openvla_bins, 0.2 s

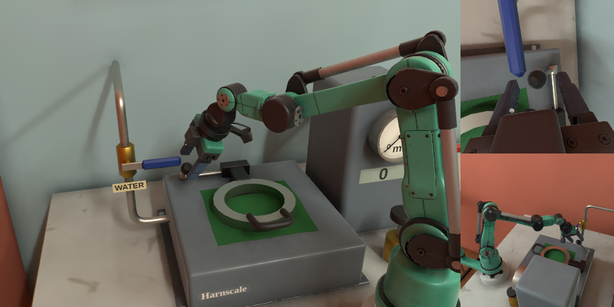R -76 15 838, -44 59 67, -28 -80 53, 46. Camera 550, 0 -90 -44

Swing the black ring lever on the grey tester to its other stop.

122 136 137 129 128 130 154
